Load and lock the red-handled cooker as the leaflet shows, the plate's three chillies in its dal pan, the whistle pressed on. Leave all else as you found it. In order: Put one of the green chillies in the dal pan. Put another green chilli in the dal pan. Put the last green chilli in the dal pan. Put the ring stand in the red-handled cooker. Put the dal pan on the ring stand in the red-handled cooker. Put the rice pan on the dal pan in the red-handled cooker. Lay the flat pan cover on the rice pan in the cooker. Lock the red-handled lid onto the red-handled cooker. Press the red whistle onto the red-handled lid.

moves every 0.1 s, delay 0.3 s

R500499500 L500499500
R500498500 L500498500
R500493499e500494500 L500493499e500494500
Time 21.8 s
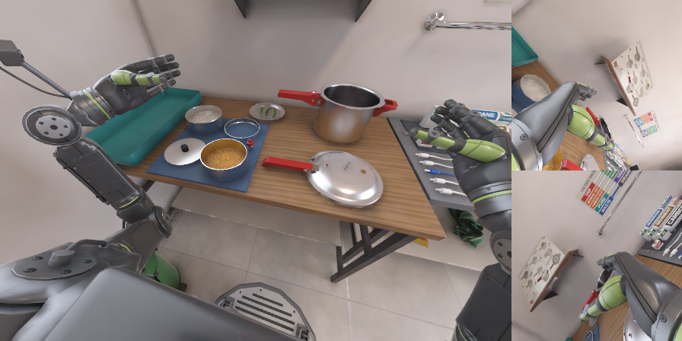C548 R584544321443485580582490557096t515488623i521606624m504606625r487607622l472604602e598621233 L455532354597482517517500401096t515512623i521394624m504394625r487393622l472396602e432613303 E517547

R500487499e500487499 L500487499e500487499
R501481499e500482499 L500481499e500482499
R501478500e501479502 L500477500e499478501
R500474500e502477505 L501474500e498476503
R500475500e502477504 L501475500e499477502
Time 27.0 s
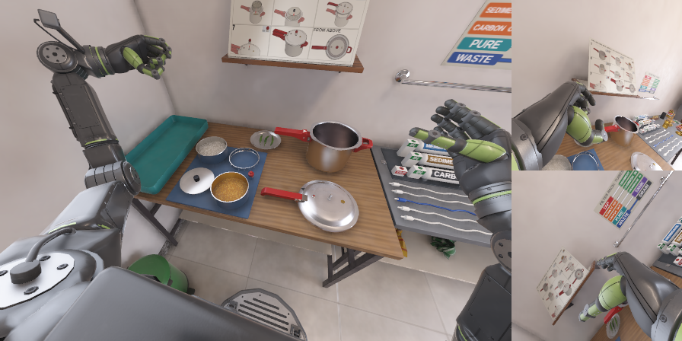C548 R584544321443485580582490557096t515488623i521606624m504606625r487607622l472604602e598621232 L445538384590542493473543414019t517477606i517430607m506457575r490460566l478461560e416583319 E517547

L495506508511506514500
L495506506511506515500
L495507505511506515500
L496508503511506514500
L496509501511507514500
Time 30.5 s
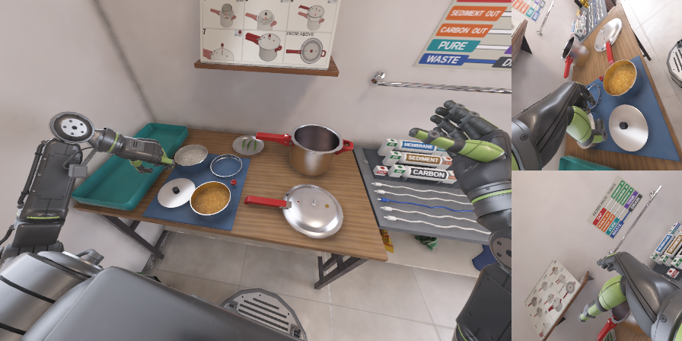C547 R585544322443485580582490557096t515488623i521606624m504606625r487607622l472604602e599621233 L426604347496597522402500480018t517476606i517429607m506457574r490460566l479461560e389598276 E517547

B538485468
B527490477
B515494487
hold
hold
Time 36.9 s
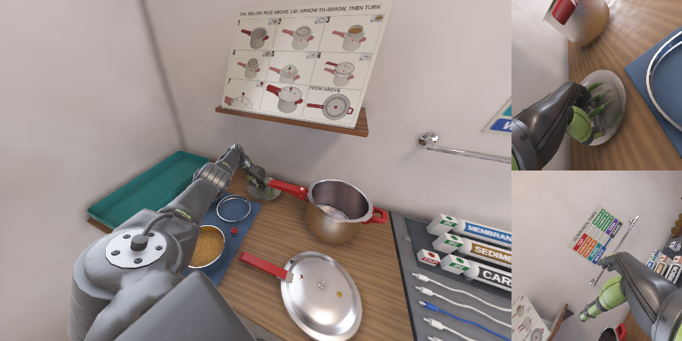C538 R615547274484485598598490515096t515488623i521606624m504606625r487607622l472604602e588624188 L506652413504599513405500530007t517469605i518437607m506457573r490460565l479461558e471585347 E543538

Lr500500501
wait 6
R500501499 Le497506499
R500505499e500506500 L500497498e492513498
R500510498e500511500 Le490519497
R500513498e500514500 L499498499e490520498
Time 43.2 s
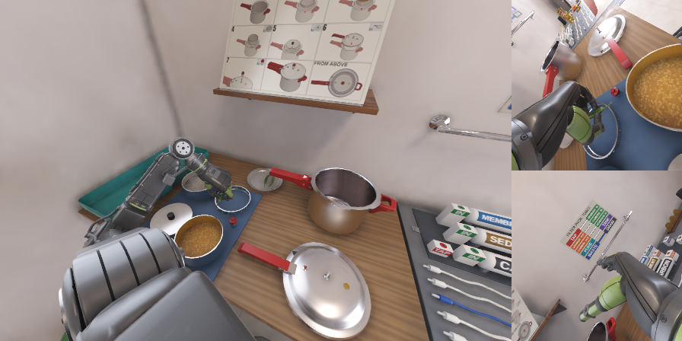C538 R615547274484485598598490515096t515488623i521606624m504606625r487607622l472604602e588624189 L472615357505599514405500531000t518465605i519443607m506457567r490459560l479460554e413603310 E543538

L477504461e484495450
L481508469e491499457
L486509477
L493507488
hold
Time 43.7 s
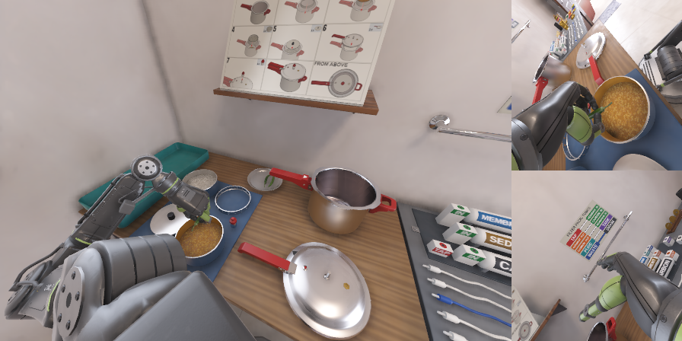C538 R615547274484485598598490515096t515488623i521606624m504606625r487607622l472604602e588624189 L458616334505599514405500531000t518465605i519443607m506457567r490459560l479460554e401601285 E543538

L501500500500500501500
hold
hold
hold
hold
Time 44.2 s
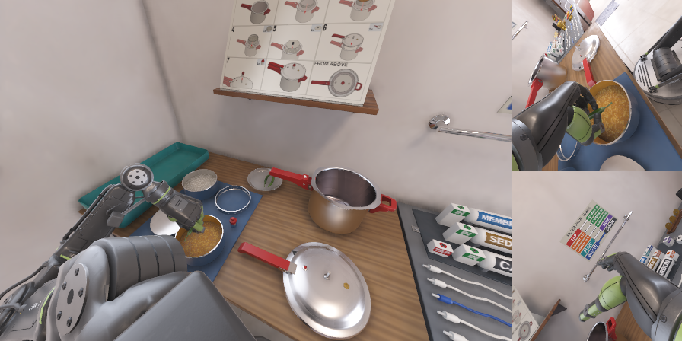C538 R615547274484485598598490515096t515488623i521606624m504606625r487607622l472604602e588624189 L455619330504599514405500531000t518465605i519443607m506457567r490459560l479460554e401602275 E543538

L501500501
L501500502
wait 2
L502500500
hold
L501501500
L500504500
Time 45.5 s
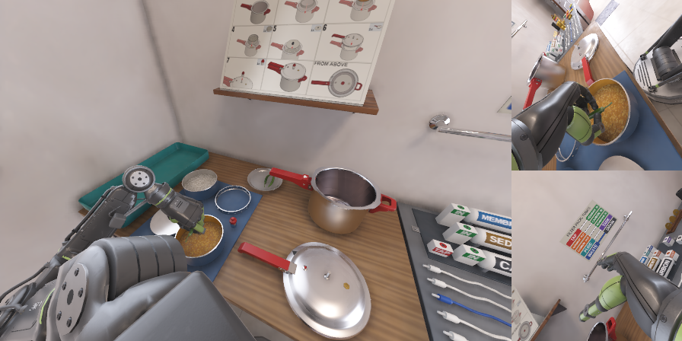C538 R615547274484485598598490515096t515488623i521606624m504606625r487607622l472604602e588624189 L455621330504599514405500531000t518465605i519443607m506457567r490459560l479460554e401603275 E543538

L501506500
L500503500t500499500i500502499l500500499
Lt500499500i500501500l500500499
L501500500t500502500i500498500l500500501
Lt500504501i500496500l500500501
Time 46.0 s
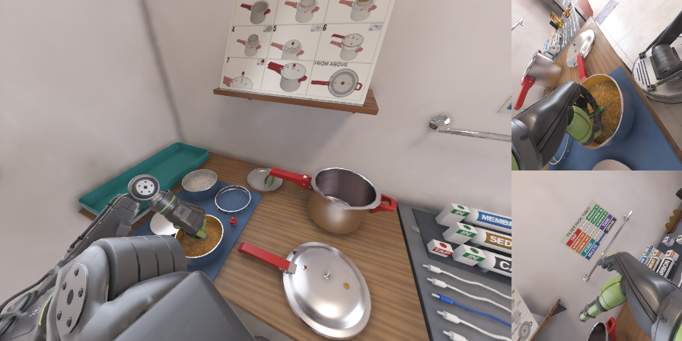C538 R615547274484485598598490515096t515488623i521606624m504606625r487607622l472604602e588624189 L455628330504599514405500531000t518465605i519443607m506457567r490459560l479460554e402604272 E543538

hold
Lt500502500i500497500m500500503r500500502l500500501
Li499498500m500500505r500500503l501501503
Lm500500506r500500503
Lr499500503l501501503
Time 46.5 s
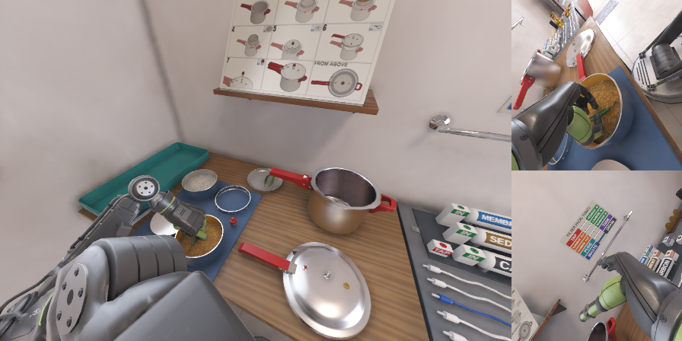C538 R615547274484485598598490515096t515488623i521606624m504606625r487607622l472604602e588624189 L455628330504599514405500531005t518468606i519440607m506457567r490459560l478460555e402605272 E543538

Lm500500503l500500502
Lr500500502
L501496500r500500502l500500501
L501490500
L501487500
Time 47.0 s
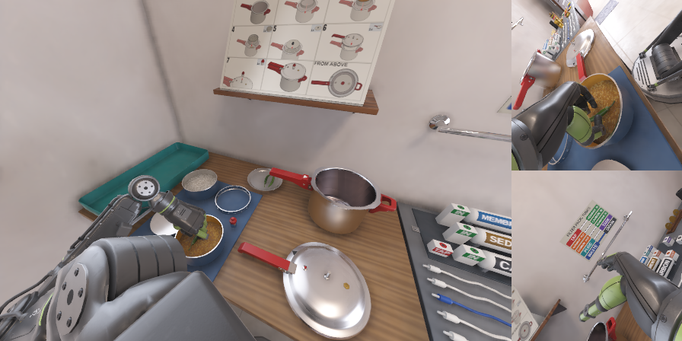C538 R615547274484485598598490515096t515488623i521606624m504606625r487607622l472604602e588624189 L455628330504599514405500531006t518468606i518437608m507457573r490459564l479461559e402605272 E543538

Le505508504
Le512516504
L501499501t499503501i499497500e514517504
L504489506500500500500t499504501i499496500e508508513
L509476512501501500500e500497527
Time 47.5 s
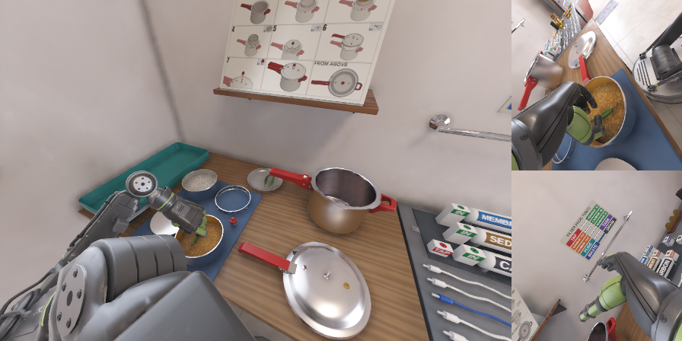C538 R615547274484485598598490515096t515488623i521606624m504606625r487607622l472604602e589624189 L455624330504599514405500531006t518468606i518437608m507457574r490459566l479461559e403605273 E543538

L517475523502502499500t500502500
L525483535502502499500
L530492543502502499500
L531497545503502499500
L531500544503502499500
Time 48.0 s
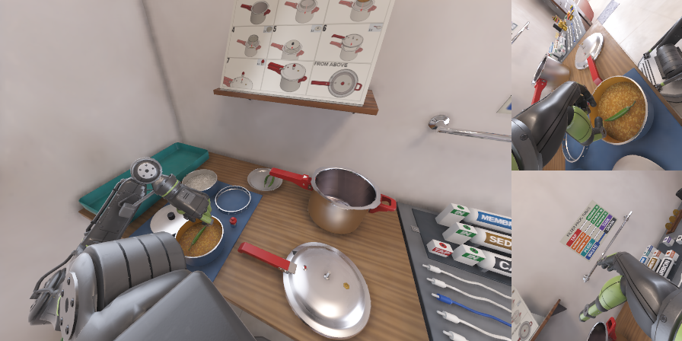C538 R615547275484485598598490515096t515488623i521606624m504606625r487607622l472604602e588624189 L461616338506599516406500533012t517472607i517434608m507457574r490459566l479461559e406608285 E543538

L531502543503502499500
L532503543503502498500
L532504543503502498500
L531505541503502499500e513473536
L528505538503501499500
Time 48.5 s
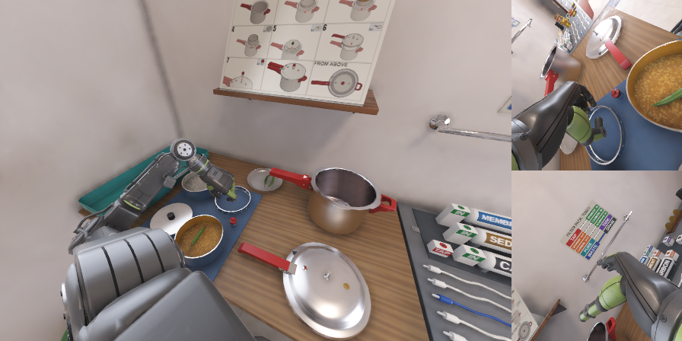C538 R615547274484485598598490515096t515488623i521606624m504606625r487607622l472604602e588624189 L477616361507598519407500536012t517472606i517433608m507457574r490459566l479461559e409598310 E543538

L526504536503501498500
L525505535503502498500
L526506534503502498500
L529508536503502498500
L532510539503502499500
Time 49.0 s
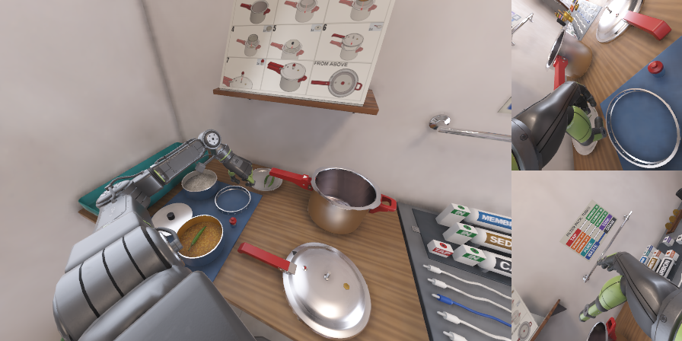C538 R615547274484485598598490515096t515488623i521606624m504606625r487607622l472604602e588624189 L492618383509597522408500539012t517472606i517433608m507457574r490459566l479461559e418586329 E543538

L532512537503502499500
L530514533503502499500
L523514524503502499500
L516513516503502500500
L509508508
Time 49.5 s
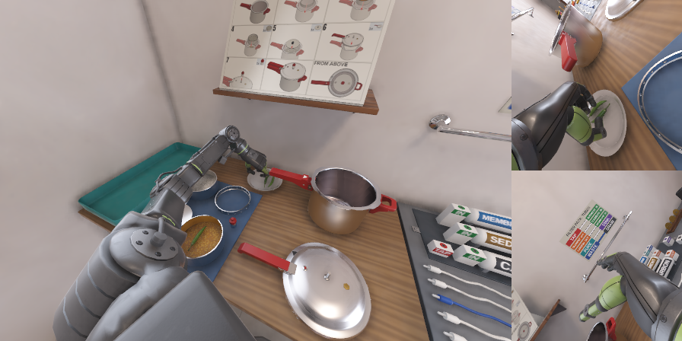C538 R615547274484485598598490515096t515488623i521606624m504606625r487607622l472604602e588624188 L507624404512596526409501542012t517472606i517433608m507457574r490459566l479461559e442590341 E543538

L504502502
L501500500
hold
hold
hold
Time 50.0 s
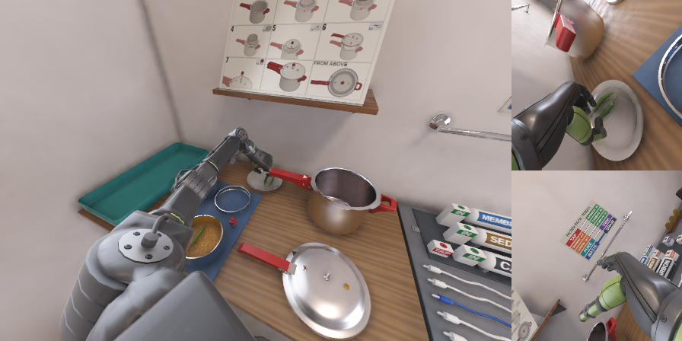C538 R615547274484485598598490515096t515488623i521606624m504606625r487607622l472604602e588624188 L513629410513595528410499544012t517472606i517433608m507457574r490459566l479461559e456589344 E543538

hold
L500498498
L499498497
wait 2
L500498499
hold
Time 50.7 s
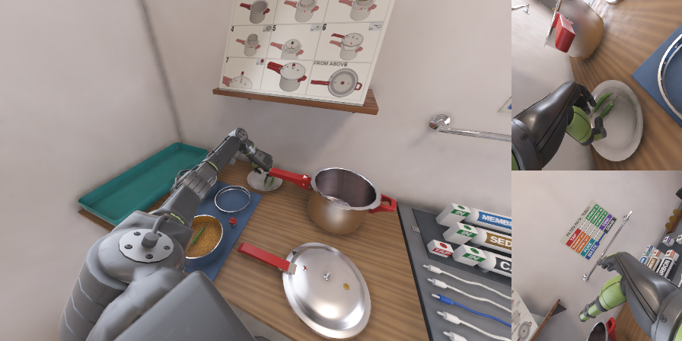C538 R615547274484485598598490515096t515488623i521606624m504606625r487607622l472604602e588624188 L513629410513595528410499544012t517472606i517433608m507457574r490459566l479461559e455590344 E543538

L501500498499500500500
L503503497496499501500
L505507496494498502500t500499500i500501500
L505512495495498503500t500497499i500503499m500500498r500500498l500500498
L503515496t500499500i500501500m500499500r500501500l501500500
L501513498499499501500t500497499i500503499m500500499r500500499l500500499
L499510499t500500501i500500501m500500501r500500501l500500501
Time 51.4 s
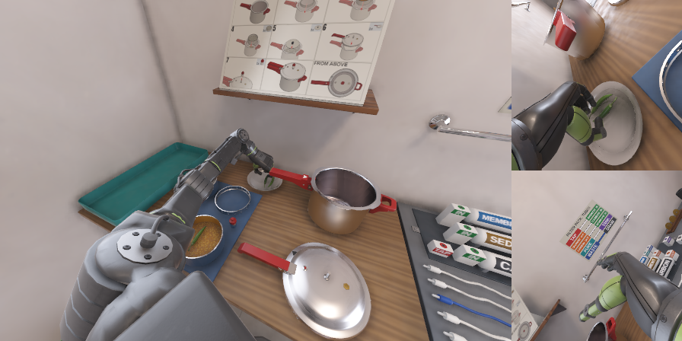C538 R615547274484485598598490515096t515488623i521606624m504606625r487607622l472604602e588624188 L514631409511597523409500542012t517472606i517434608m507457574r490459566l479461559e458589345 E543538

L497505500t500499499i500502499m499500500r500500499l500499500
L495501501t500499501i500502501m500500501r500500501l500500501
L494502501t500499500i500502500
L495503501t500498499i500503499m500500498r500500498l500500498
L497505500t500498499i500504499m500500497r500500497l501500497
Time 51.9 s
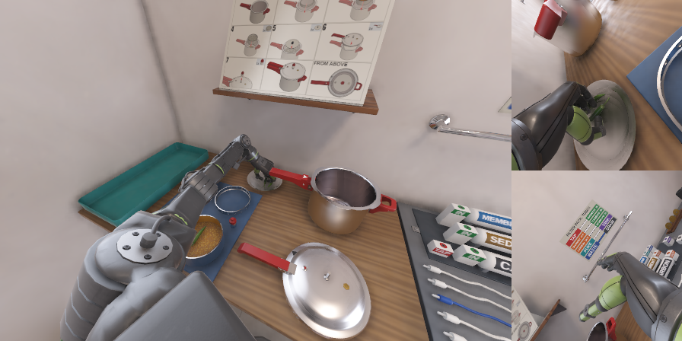C538 R615547274484485598598490515096t515488623i521606624m504606625r487607622l472604602e588624188 L515638409509597521409500541009t517470606i518436607m506457573r490460565l478461559e460591344 E543538

L500502500t500498499i500503499m500500497
L500500499t500500501i500499501m500500502r500500502l501500502
Lt500501501m500500502r500500502l500500502
Lt500498501i500502502m500500503r500500503l500500503
Lt500496500i500504501l500500501
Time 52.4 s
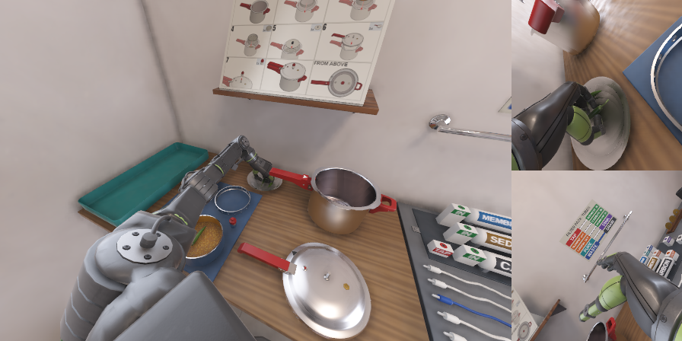C538 R615547274484485598598490515096t515488623i521606624m504606625r487607622l472604602e588624188 L513639409509597520409500541005t517468605i518439607m506457571r490460563l479461557e460591344 E543538

hold
Lt500496500i500505500
Lt500501499i500501499
Lt500499499i500502499m500499498r500500498l500500498
Lm500500497r500500497
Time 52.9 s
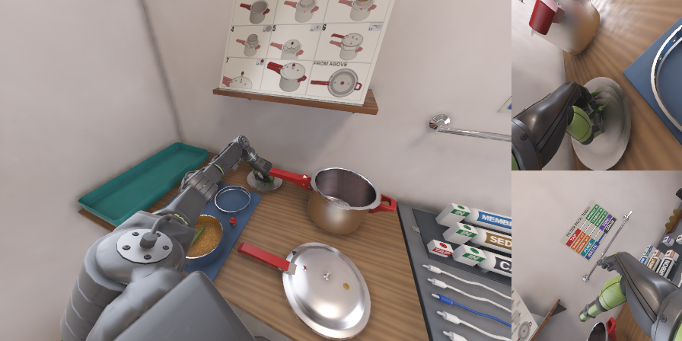C538 R615547274484485598598490515096t515488623i521606624m504606625r487607622l472604602e588624189 L513639410509597521409500541001t517465606i518441608m506457574r490460566l479461560e460591345 E543538

Lt501497499m500500497l501500497
Li501502500m500500497r500500497
Lm500500497r500500497l501499498
Li500503499m500500497l500500498
Lm500500497r500499498l500499498
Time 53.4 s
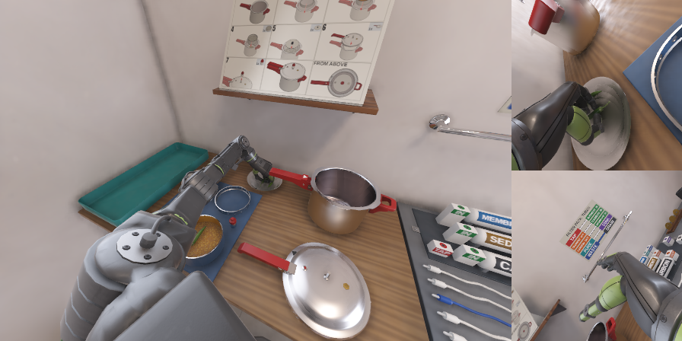C538 R615547274484485598598490515096t515488623i521606624m504606625r487607622l472604602e588624189 L513639410509597521409500541001t517465606i518442607m507457571r490460563l479461558e460591345 E543538

Lm500499498r500499498
Ll500499499
L499499499
L499497499
L500492499
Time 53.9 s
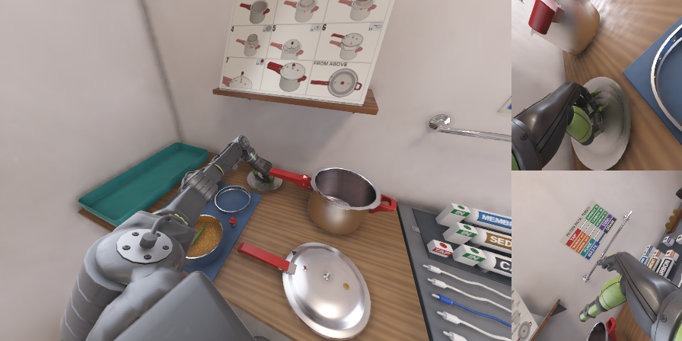C538 R615547274484485598598490515096t515488623i521606624m504606625r487607622l472604602e588624189 L513639410509597521409500541000t518465606i519443607m507456567r490459560l479460554e460591345 E543538

L500487499i500502500
L497479495m500500501
L493473490r500499501
L485472479500501499500t500498499l500500501
L477474467
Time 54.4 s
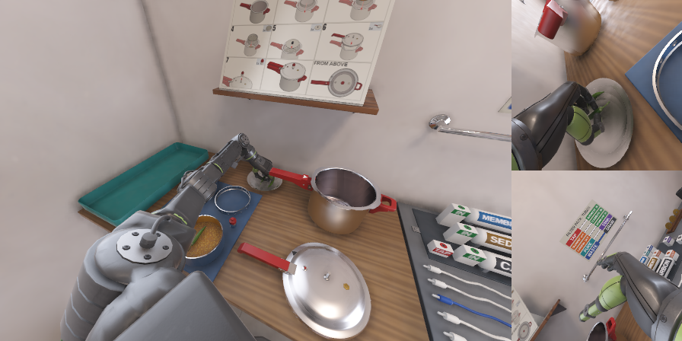C538 R615547274484485598598490515096t515488623i521606624m504606625r487607622l472604602e588624188 L513636409509597521409499541001t518465606i518443608m507456566r490459559l478459554e460590344 E543538

L472479459500501500500
L471483457e444493480
L473487458499501500500
L475490460i501503498
L477491461499501500500e464496475
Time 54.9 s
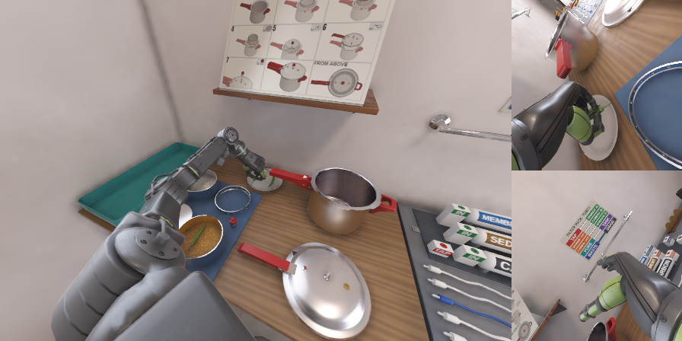C538 R615547274484485598598490515096t515488623i521606624m504606625r487607622l472604602e588624188 L502623394509597522409499542000t518465606i518443608m507456567r490458560l478459555e439591339 E543538

L476491460t500497499i501504498r500500499l501500499e474513471
L474492458499501500500m500500499e478520467
L472493457
L471493456500501500500
L470494456
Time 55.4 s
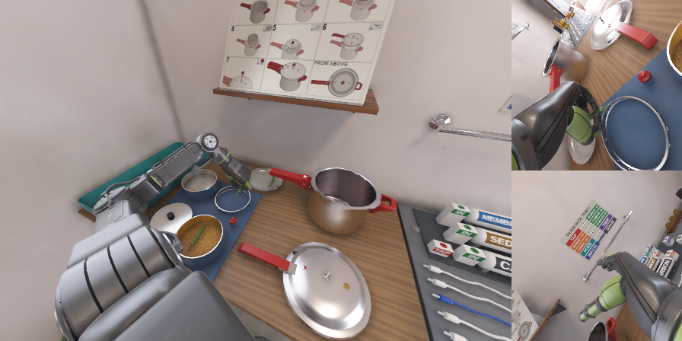C538 R615547274484485598598490515096t515488623i521606624m504606625r487607622l472604602e588624189 L488618372510597521410500544000t518465606i519443608m507456567r490458560l479459554e416588326 E543538

L470495455
L471497455499501501500e489516457
L472500456e485506454
L474503459499501500500e484500452
L477506463e491502454
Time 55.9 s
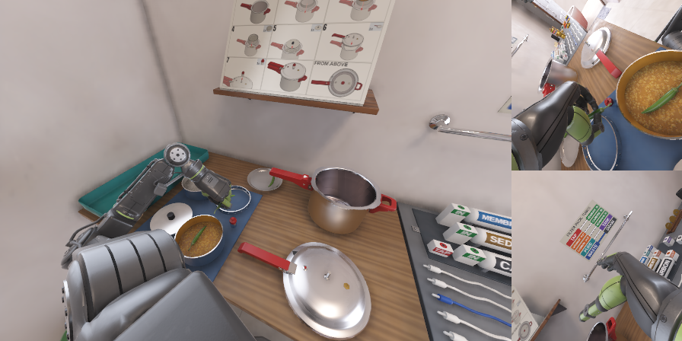C538 R615547274484485598598490515096t515488623i521606624m504606625r487607622l472604602e588624189 L473615349511597522411500545000t517465606i519443608m507456566r490458560l479459554e408601304 E543538

L482509472499501500500
L489509482
L495505492t501498499i500503499
Li500502499
Lm500500501
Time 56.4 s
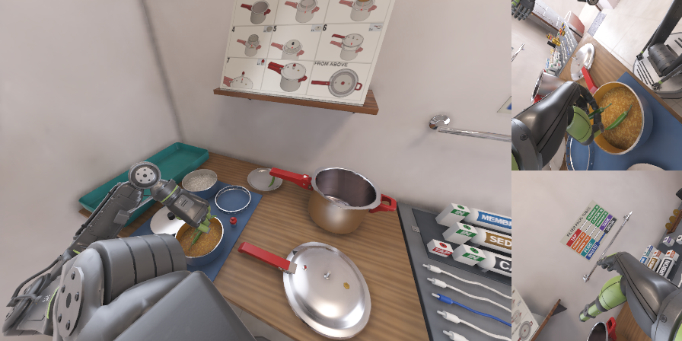C538 R615547275484485598598490515096t515488623i521606624m504606625r487607622l472604602e589624189 L460618330511597521412500547000t517465606i519443608m507456566r490458560l479459554e403604280 E543538

hold
L501500500r499500501l500500501
hold
hold
hold
L501500501
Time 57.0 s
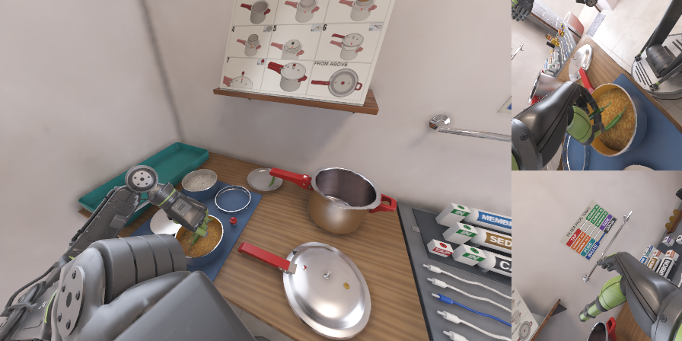C538 R615547274484485598598490515096t515488623i521606624m504606625r487607622l472604602e588624189 L459619328511597520412500547000t518465606i518443608m507456567r490458560l479459554e403605277 E543538

L502500502
hold
L501499500
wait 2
L501502500
L501507500
L501511501
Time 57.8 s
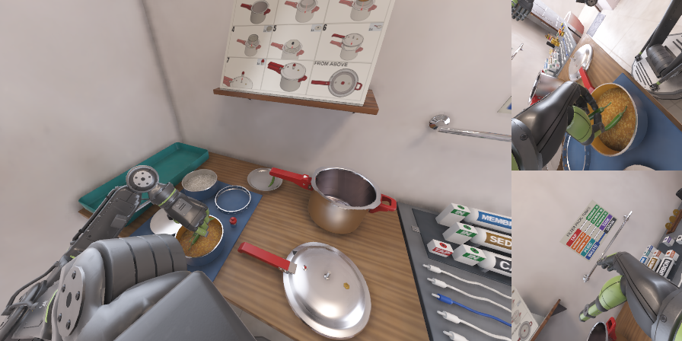C538 R615547274484485598598490515096t515488623i521606624m504606625r487607622l472604602e588624189 L460619329511597520412500547000t518465606i518443608m507456567r490458561l479459555e403605277 E543538

L501514500
L501514500
L501511500
L501508500
L501505500t500498500m500500501
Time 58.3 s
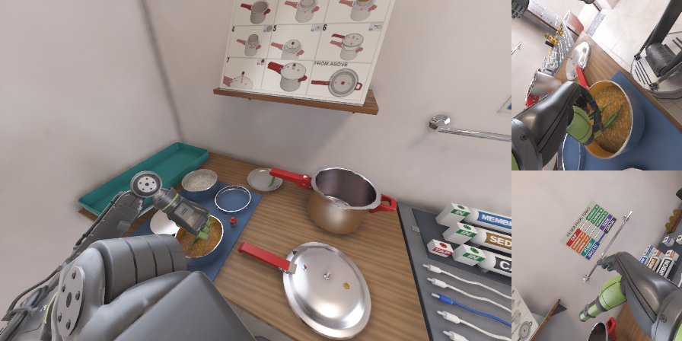C538 R615547274484485598598490515096t515488623i521606624m504606625r487607622l472604602e588624189 L460625329511597520412500547000t518465606i518443608m507456567r490458561l479459555e404606275 E543538

Lt500499500i500501499
L501500500t500501500i500499500m500500499
Lt500503500i500497500m500500499
Lt500505500i499496500
Lt500503500i499495500m500500501
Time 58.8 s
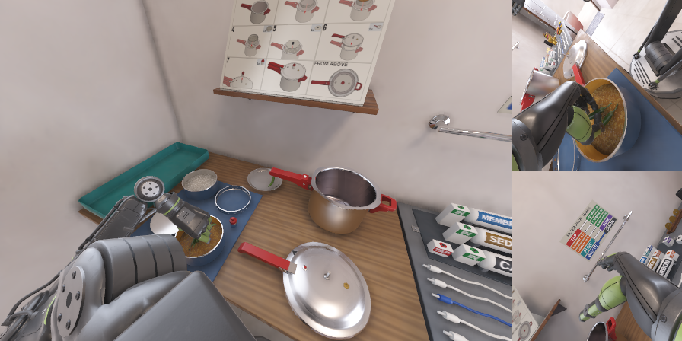C538 R615547274484485598598490515096t515488623i521606624m504606625r487607622l472604602e588624189 L460628329511597520412500547000t518465607i518443608m507456568r490458561l479459555e404607273 E543538

Lm500500504r500500502l500501502
Lm500500505l500502503
Lm500500505
Lm499500504r500500502l501501502
Lr500500502l501500502
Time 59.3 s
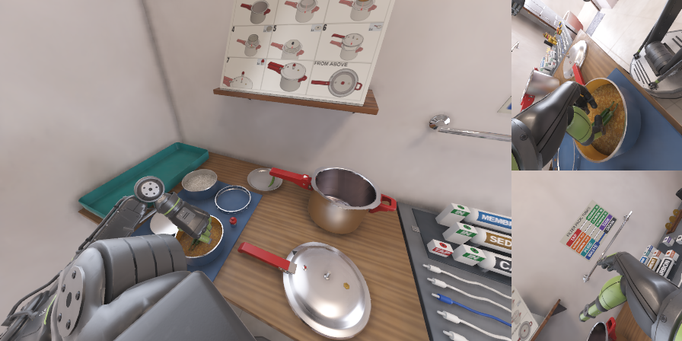C538 R615547274484485598598490515096t515488623i521606624m504606625r487607622l472604602e588624189 L460628329511597520412500547007t518469606i518438608m507456569r490458561l478460556e404607273 E543538

hold
Lr500500502
Lr500501501
L501494500
L501487501t500502500i500498500r500501501
L503479505t499504500i499497500
L507472512500499500500
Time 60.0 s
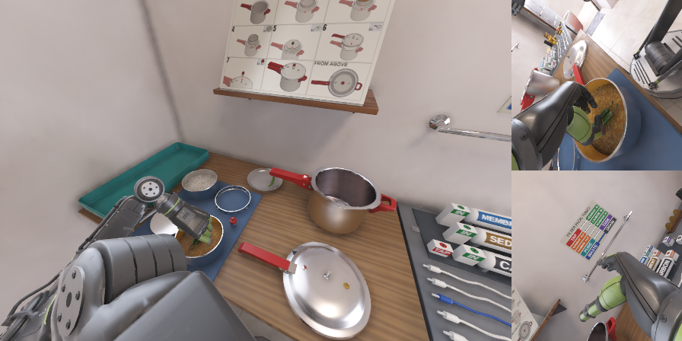C538 R615547274484485598598490515096t515488623i521606624m504606625r487607622l472604602e588624189 L460628329511597520412500547007t518469606i518437608m506456574r490459565l479461559e404607273 E543538

L513475524500497500500i500498500
L521483537500497500500
L525491544500497500500
L526497546500496500500
L526500546500496500500
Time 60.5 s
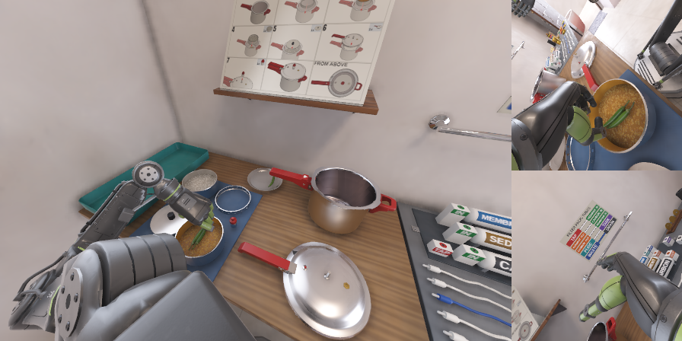C538 R615547275484485598598490515096t515488623i521606624m504606625r487607622l472604602e589624189 L463617335510597521411500545012t517472606i517434608m506456574r490460566l479461559e403604284 E543538

L526501545501497500500e507475542
L527503545501497500500
L528504544
L523503537501498499500
L517502527501498499500e507472522
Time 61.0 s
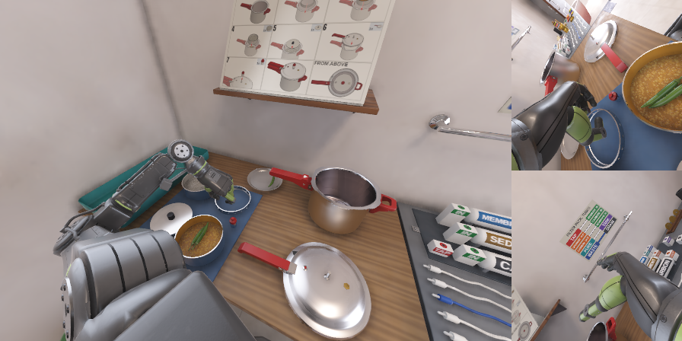C538 R615547274484485598598490515096t515488623i521606624m504606625r487607622l472604602e588624189 L476615359509598520408500540013t517473606i518433608m506456574r490460566l479461559e406593310 E543538

L514502520e505469518
L513502519501499500500e508474517
L512502519501498500500e512489515
L512502519501498499500e515507512
L514502519e520522511
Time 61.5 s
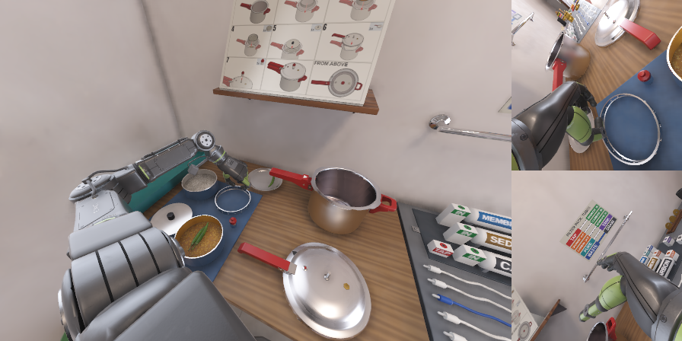C538 R615547274484485598598490515096t515488623i521606624m504606625r487607622l472604602e588624189 L487617377508598521407500537013t517473606i518433608m506456574r490460566l479461559e411576326 E543538

L514502518500499500500e524527511
L514502518e527525511
L520503524501498500500e535523514
L529504532501497500500
L536507534500497500500
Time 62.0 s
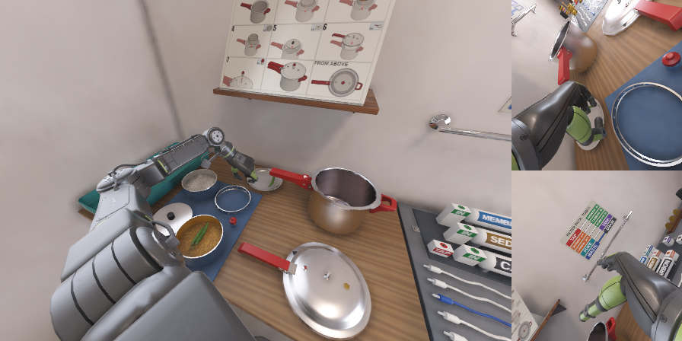C538 R615547274484485598598490515096t515488623i521606624m504606625r487607622l472604602e588624189 L494619388507598521406500534013t517473606i518433608m506456574r490460566l479461559e421580333 E543538

L540508531501497500500
L541510525501497500500
L539512519501496500500
L532513512
L522512507501498500500
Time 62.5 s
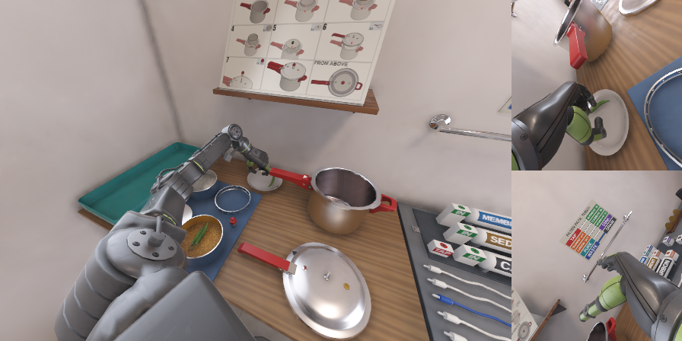C538 R615547274484485598598490515096t515488623i521606624m504606625r487607622l472604602e588624188 L510623404507598521404500529013t517473606i518433608m506456574r490460566l479461559e446588343 E543538

L512508504501498500500
L505503501
L501500500
hold
hold
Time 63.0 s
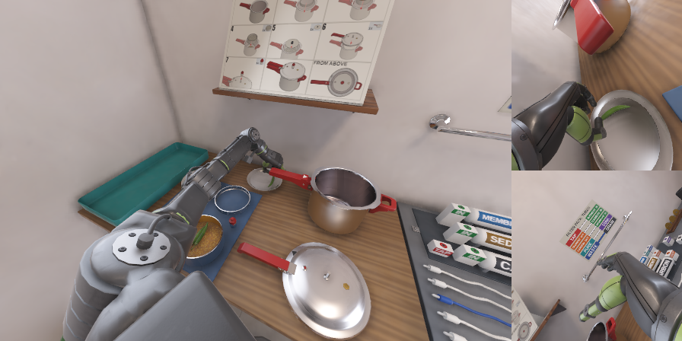C538 R615547274484485598598490515096t515488623i521606624m504606625r487607622l472604602e588624189 L524629411505598521403500525013t517473606i518433608m506456574r490460566l479461559e463588346 E543538

hold
hold
hold
L498498498
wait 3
L500504497t500499500i500502499
